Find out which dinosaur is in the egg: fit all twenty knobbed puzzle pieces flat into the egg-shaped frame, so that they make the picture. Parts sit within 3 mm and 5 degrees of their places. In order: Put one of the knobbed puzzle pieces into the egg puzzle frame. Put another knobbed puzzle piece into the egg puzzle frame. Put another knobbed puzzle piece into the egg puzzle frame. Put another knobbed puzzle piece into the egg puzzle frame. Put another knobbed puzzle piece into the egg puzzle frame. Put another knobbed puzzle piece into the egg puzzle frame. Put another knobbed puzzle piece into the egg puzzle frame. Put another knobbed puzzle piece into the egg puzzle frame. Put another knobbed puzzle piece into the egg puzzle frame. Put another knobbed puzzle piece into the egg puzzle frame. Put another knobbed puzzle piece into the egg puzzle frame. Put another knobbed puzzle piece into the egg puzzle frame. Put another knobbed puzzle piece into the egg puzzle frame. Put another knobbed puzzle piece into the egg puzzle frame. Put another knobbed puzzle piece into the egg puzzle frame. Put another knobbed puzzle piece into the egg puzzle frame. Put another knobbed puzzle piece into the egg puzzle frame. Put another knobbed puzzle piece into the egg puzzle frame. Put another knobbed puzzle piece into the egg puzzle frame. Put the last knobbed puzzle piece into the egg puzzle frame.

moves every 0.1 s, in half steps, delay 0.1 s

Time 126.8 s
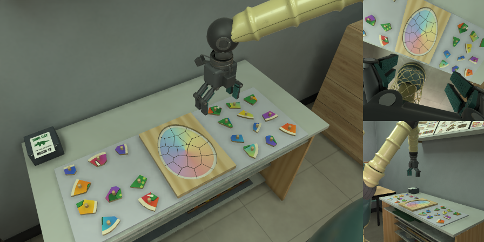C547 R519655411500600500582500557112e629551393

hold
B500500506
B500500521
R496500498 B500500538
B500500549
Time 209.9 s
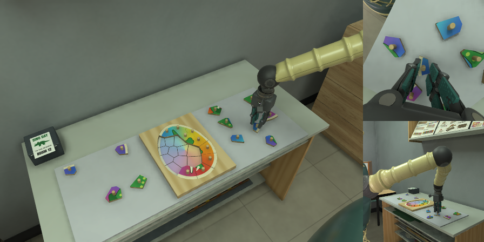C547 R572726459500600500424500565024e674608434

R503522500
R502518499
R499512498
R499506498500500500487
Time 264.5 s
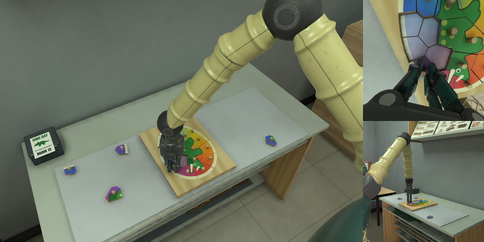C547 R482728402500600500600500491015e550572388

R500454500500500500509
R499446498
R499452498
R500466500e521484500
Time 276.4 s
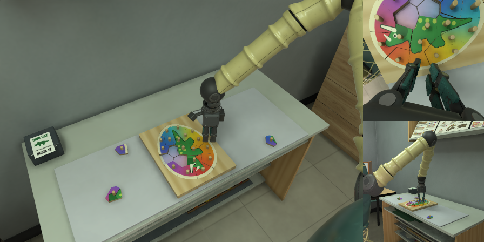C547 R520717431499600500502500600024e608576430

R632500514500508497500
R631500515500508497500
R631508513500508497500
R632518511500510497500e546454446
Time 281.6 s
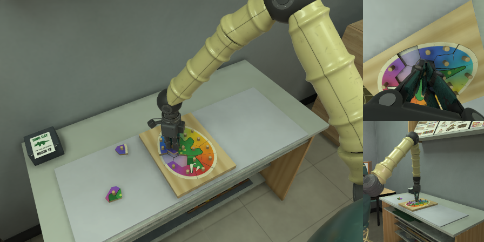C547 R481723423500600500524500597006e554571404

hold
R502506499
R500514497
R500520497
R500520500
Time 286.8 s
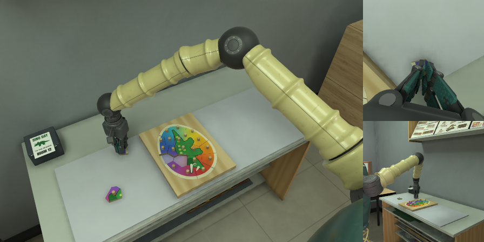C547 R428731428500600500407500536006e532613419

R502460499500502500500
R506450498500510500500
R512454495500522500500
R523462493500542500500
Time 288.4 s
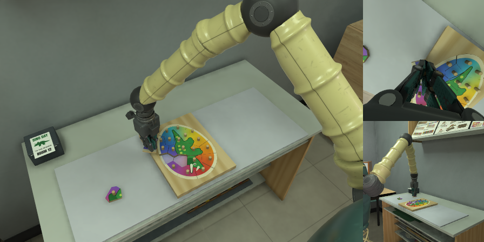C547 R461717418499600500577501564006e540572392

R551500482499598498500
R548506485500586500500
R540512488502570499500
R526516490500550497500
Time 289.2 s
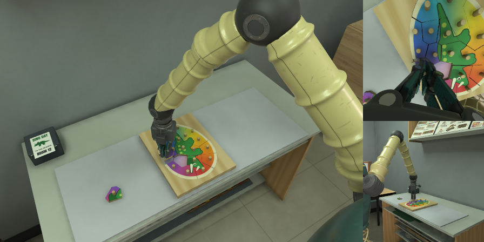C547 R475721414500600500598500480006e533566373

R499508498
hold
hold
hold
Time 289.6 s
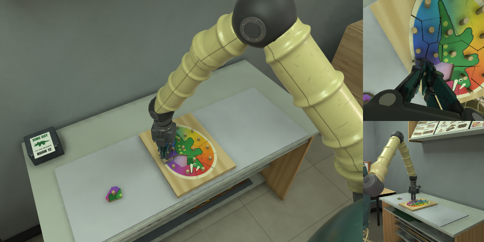C547 R475723414500600500598500480006e532567373

hold
R502508499500504500500
R502518496500506500500
R500520497500504500500
R500518500500502500500
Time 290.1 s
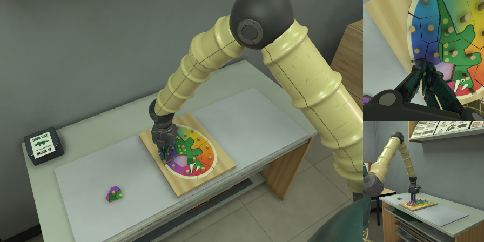C547 R475726414500600500597500478006e531568373

R500514500
R499510498
R497504500
hold
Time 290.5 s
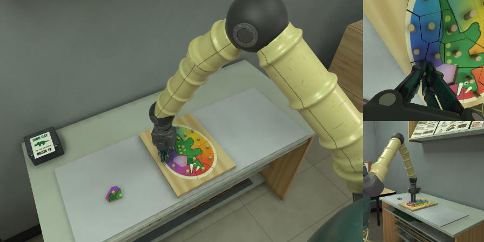C547 R475728414500600500597500477006e529570374

hold
R500500500500500500509
hold
hold
R502500499
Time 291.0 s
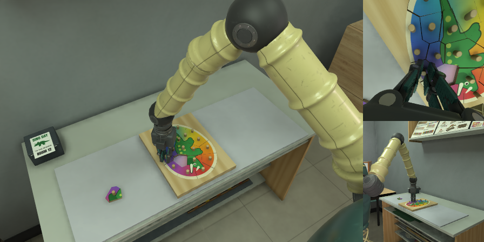C547 R474728414500600500597500477015e529571374

R502496499
R500480500
R499464498e519478494
R492462491500492500500
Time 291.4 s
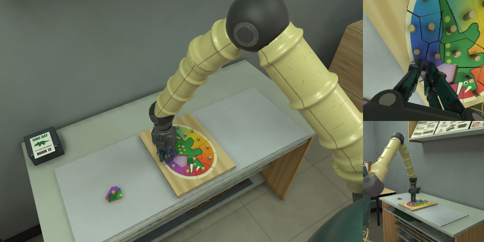C547 R475727414500600500597500477015e530569374

R481468485500482500509
R462476472500464500500
R445482455500448500500
R428488443500432500500
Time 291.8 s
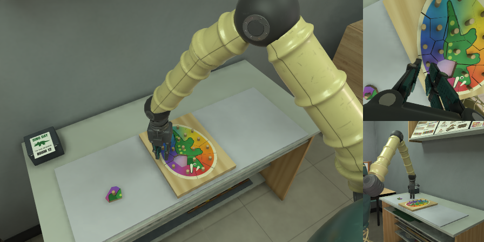C547 R470720410500600500600500492024e533566372

R416494435500422500500
R411498429500416500500
R411500429500416500500
R411510429500416500500
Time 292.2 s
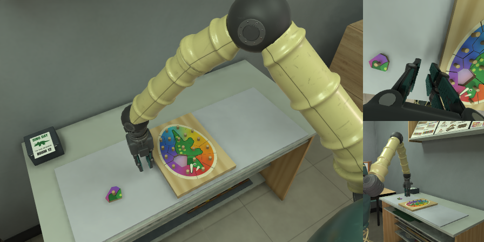C547 R453718397500600500589500546024e529569372

R414520432498418501500
R425524439498428501500e466550522
R438522451498440501500
R457522466498458501500
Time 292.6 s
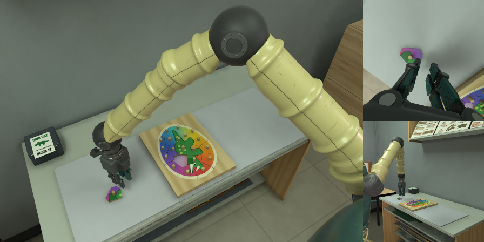C547 R435721382501600500547500589024e521579374

R473522478500474500500
R487514488
R498504494500498503500
R503500500
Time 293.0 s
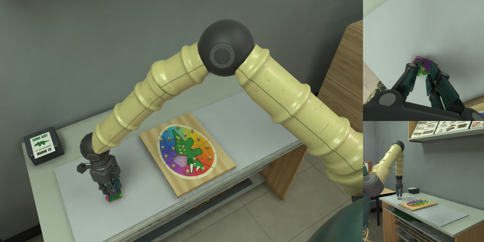C547 R428725376501600500526500597024e516586375

hold
hold
hold
R500510500
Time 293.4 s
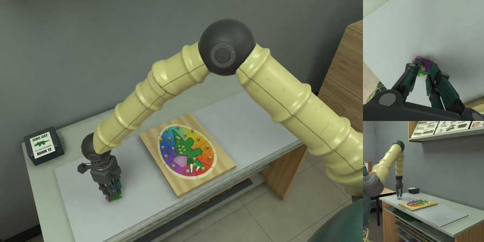C547 R428725376500600500526500597024e517585376

R500522500500500500496
R500526500
R499520498
R500512497500500500500
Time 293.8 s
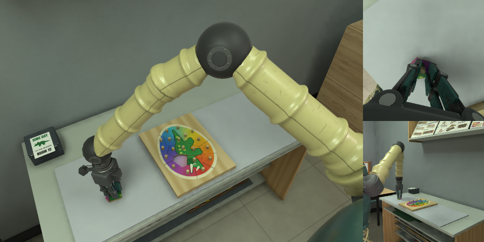C547 R428729376500600500526500597020e515587376

R502506499500500500487
hold
R500500500
hold
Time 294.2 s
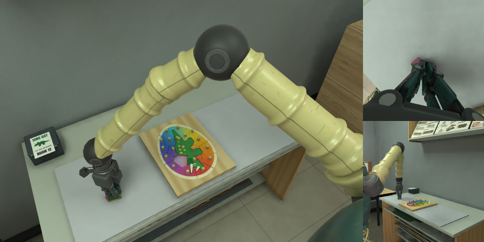C547 R428731376500600500526500597006e514588376

R500498500
R502480499
R503460500
R511450506500494500500
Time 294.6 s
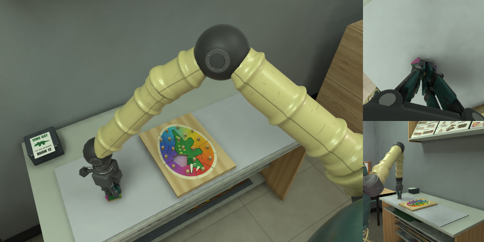C547 R429730376500600500526500597006e515588376

R525454513500486500500
R548462527499474498500
R571468541499460498500
R594474556500448500500e583466576
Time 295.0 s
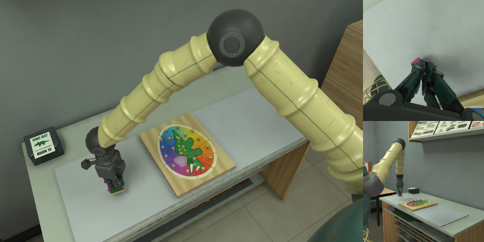C547 R434720379500600500515500599006e523580379

R610480561500440500500e597470585
R615488564499436498500e602478589
R616494565500436497500e602486589
R618498567502436499500
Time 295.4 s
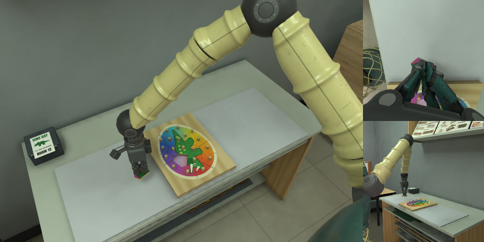C547 R456716393499600500472500596006e543573397

R616504565499438498500
R601512557499444498500
R582520548500454497500
R557522532502468499500
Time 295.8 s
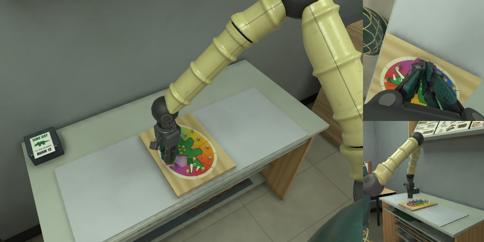C547 R480716407499600499432500574006e565573415

R534518518502482499500
R516518510502492499500e506514513
R504518502e495514510
R500514500e491508502
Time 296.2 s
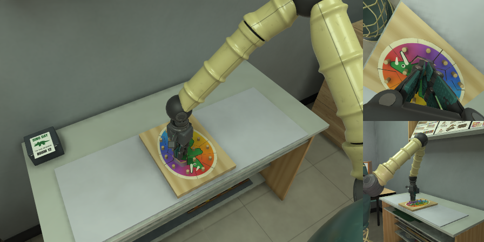C547 R489721412499600500421500561006e572576421

R500506500e493502498
Re497502500
hold
hold
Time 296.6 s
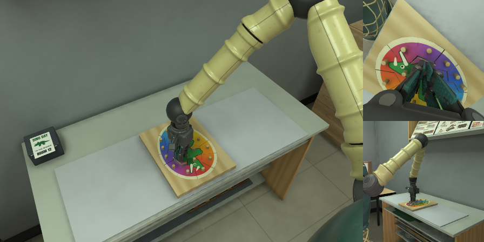C547 R489723412500600500421500562006e571577421

R497504497500490500500
R496508498500482500500
R498510501500486500500
R501512502
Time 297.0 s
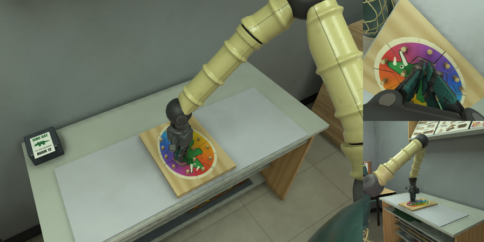C547 R489724412500600500417500556006e571578422

R502514499500500500500
R500516497
R500514500
R500510500
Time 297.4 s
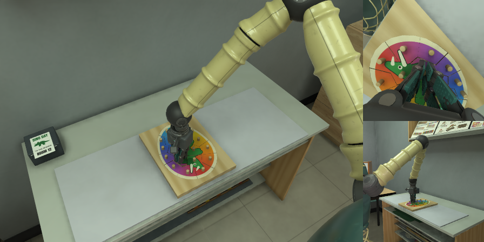C547 R489727412500600500416500554006e569580423

R500504500
hold
hold
R500502500500500500509
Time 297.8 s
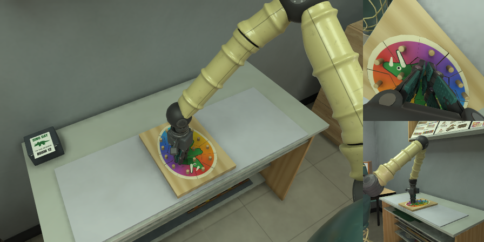C547 R489728412500600500416500554006e568580423

hold
hold
hold
R500490500
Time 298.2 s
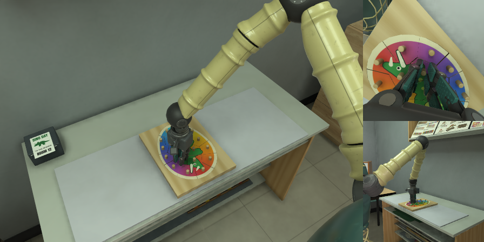C547 R489728412500600500416500554015e568580423

R500472500
R504448502500500500515
R512430505
R528422513500500500540e574470502
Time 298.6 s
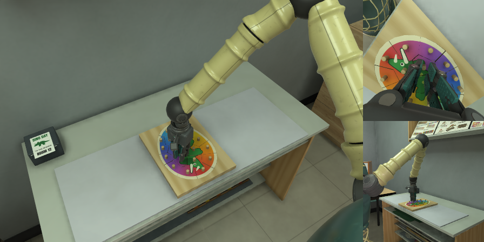C547 R490720413500600500416500554023e572577422

R545420524499500498530
R564422534499500498540
R578428540500500500530
R587432544500500500540e627486505
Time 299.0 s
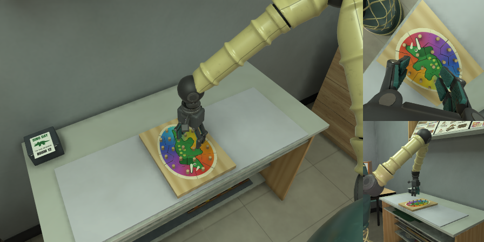C547 R501703419499600500416500554083e592571423

R590438548e627496505
R588448548500500497500e618502500
R578458543e601506496
R562470534e577506496
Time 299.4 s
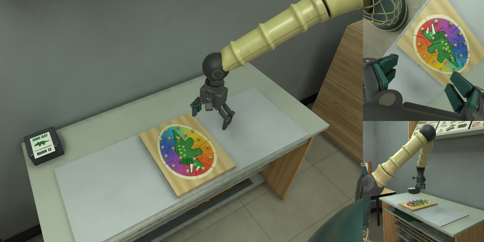C547 R520691429499600500416499554112e620569424

R545480524
R526490514
R511498506
hold
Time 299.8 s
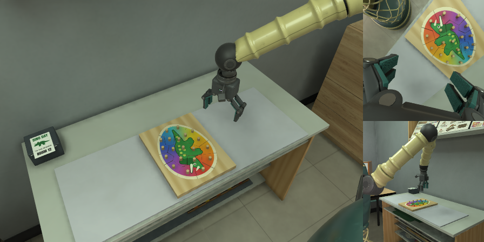C547 R528687434499600500416500554112e633571424

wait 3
R499498498
hold
hold
R499500498
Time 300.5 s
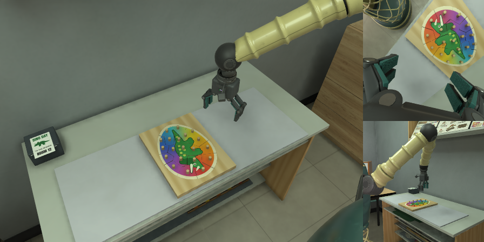C547 R528687434500600500416500554112e633571423

hold
R500500500
hold
hold
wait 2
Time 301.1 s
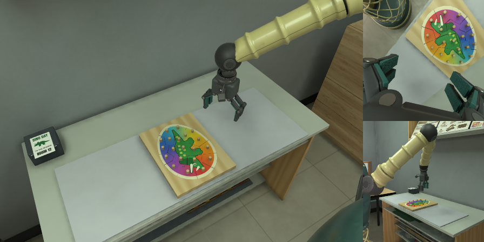C547 R528687434500600500416500554112e633571423

done
